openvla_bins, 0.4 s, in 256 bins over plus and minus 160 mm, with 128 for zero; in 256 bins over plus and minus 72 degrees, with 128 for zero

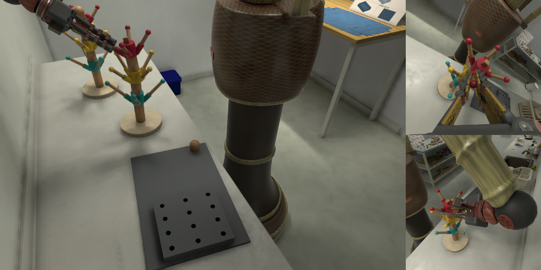R -306 -290 901, 78 40 48, 53 -1 -85, 12. Base. Camera 697, -1 -76 -65

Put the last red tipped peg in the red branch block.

128 127 127 130 128 131 11 128 128 128
